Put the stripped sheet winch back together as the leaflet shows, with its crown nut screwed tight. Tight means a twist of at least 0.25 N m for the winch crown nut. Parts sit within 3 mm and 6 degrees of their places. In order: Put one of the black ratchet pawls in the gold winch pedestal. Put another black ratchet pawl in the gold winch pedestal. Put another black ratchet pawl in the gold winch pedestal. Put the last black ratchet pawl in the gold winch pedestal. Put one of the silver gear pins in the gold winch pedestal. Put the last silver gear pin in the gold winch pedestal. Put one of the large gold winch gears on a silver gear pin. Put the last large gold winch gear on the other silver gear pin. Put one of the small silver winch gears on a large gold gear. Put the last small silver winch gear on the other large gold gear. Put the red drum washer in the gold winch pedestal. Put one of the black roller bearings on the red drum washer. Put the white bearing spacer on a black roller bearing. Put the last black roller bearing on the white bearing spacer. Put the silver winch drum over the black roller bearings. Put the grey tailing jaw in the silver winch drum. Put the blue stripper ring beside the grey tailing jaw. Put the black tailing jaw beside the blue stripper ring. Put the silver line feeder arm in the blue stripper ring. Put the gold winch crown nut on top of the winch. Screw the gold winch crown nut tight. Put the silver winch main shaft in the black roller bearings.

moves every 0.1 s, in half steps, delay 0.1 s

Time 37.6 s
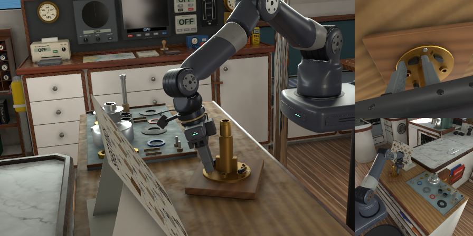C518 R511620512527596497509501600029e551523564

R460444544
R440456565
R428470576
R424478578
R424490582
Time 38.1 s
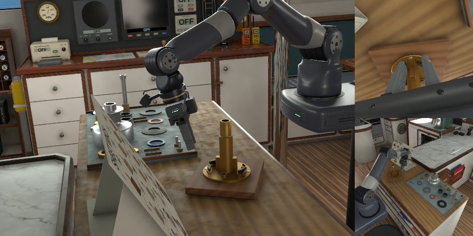C518 R497610526527596496509501600029e545521574

R426502581
R432520571
R445532557
R471524534
hold
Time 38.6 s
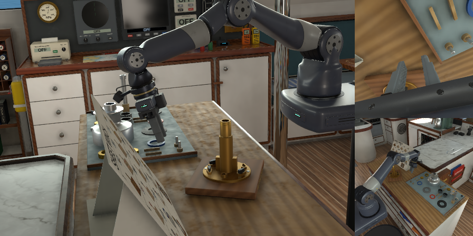C518 R479614544527596497509501600029e535531582

hold
hold
hold
B500494500
B501484500
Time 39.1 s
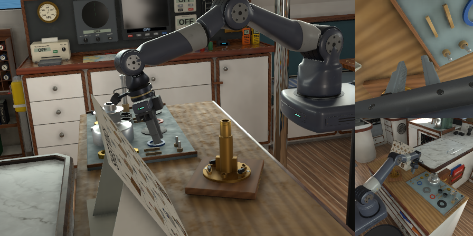C518 R478614545527596497509501600029e535531583

R501498506500500500500 B501472500
B502462500
B502453500
B502446501
B502440501
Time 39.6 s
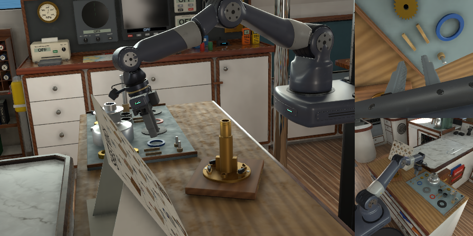C518 R473614567527596497509500600029e530531604

B503437500
R501498502 B503436500
B502437500
B502439500
B502444500
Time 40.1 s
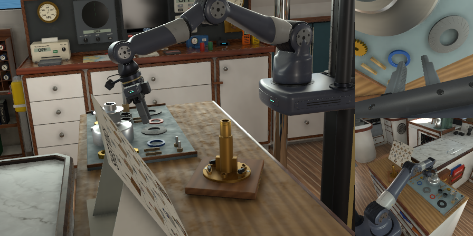C518 R466614598527596497509501600029e523531638

B502450500
B502459500
B502470500
B501480500
hold
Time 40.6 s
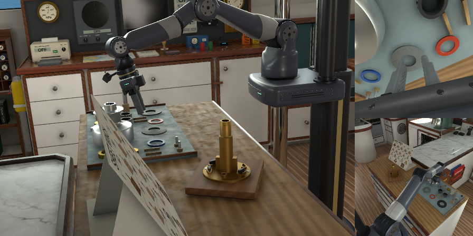C518 R461614620527596497509501600029e518531658

hold
hold
hold
hold
R479490525499512498500
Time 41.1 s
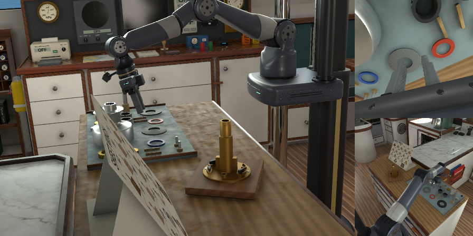C518 R461614621527596497509501600029e518531658

R457482546499526498500
R448480556497546495500
R447478556496566493503
R445480557496574493500
R445480553496576493500
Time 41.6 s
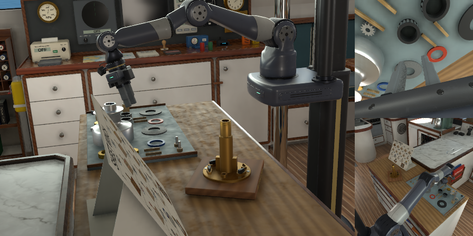C518 R448610633527595484548501588032e511538670

R445484553493578492500
R445486553493576495500
R442486557492576498500
R441488555492574498503
R437492555490576499500
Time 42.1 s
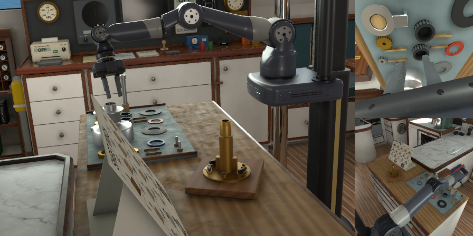C518 R432606648512592462595501533034e508539684

R433494557491576500500
R437498560492574502500
R438506561492578502500
R438518561493576504500
R442532557494566506500
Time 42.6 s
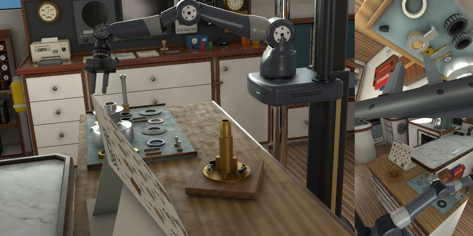C518 R414606664481588456592500461035e508537693

R460548540496544505500
R480556522499522503500
R495536507501508502500
R501512502
hold
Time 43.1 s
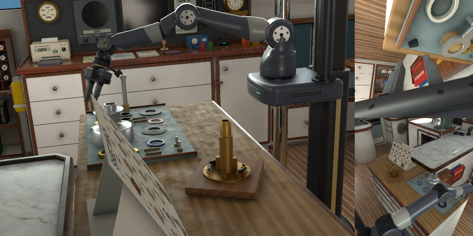C518 R406617672467586462577500436035e506542695

R502498499
R502502499500500500496
R507520496500506500500
R511538494500510500500
R508538493
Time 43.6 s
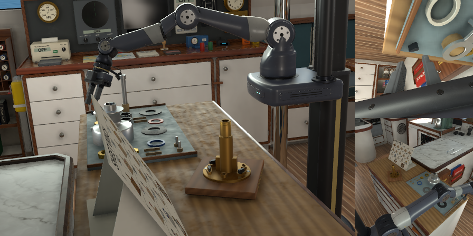C518 R407622671466586463574500433031e506541694

R505530497
R503514501
hold
hold
R503498501500500500493
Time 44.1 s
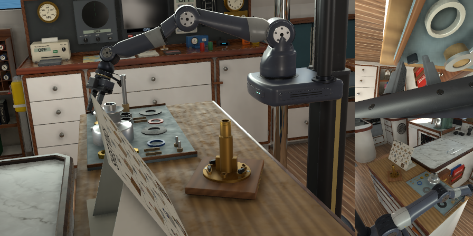C518 R407626671466586463574500433031e506543694

hold
hold
R501498502500500500493
hold
R503498501500500500493
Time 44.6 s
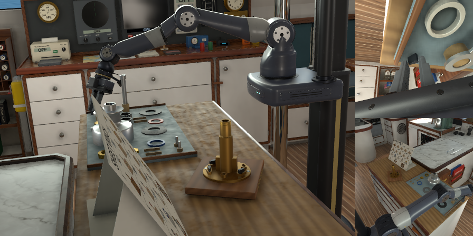C518 R407626671466587463574500433019e506543694

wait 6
R502498499
hold
hold
hold
R503476501
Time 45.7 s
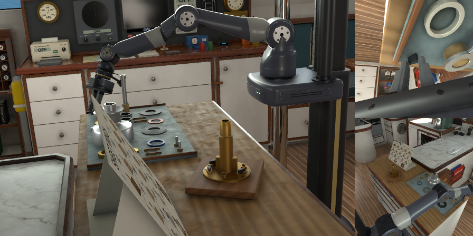C518 R407626670466587463574500433018e506543694

R503452501
R503436501
R503436501
R501458502
hold
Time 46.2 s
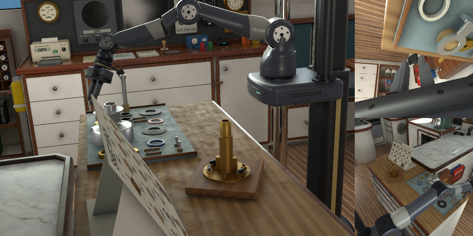C518 R408612670466587463574500433018e508535694

hold
R503498501
hold
B500501500
R502498499 B500509500
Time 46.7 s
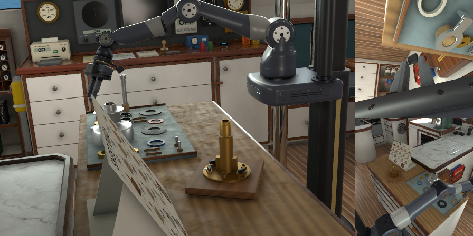C518 R407612671466587463574500433018e508535694

R502498499 B499524500
B498539500
R503498494501500502500 B498548500
B498549500
B499545500
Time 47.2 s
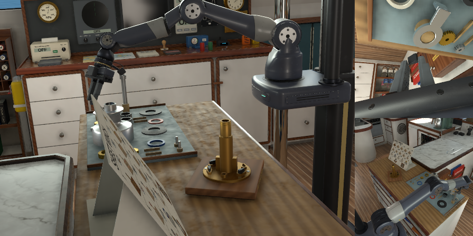C518 R412612650466586463574501433018e513535673

B499534500
B499519500
hold
hold
hold
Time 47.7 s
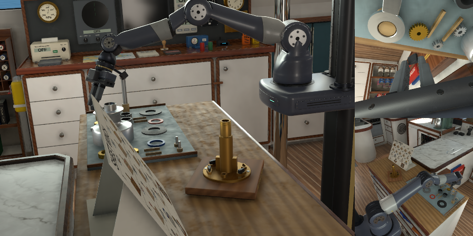C518 R414612641466586463574501433018e515535665

hold
hold
hold
R507498496
R530494477500494500500
